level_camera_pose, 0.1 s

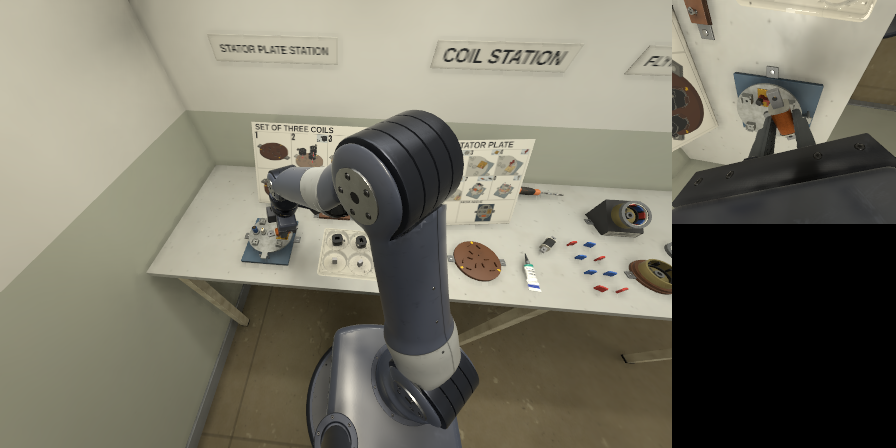R -164 561 408, -23 97 12, 29 19 -94, 26. Base. Head 6 53. Camera 1531, 0 79 61, 100 0 0
R459640352477597512529519406026 B500500500 E500500

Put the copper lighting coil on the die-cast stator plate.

R447643353472596505502506400000
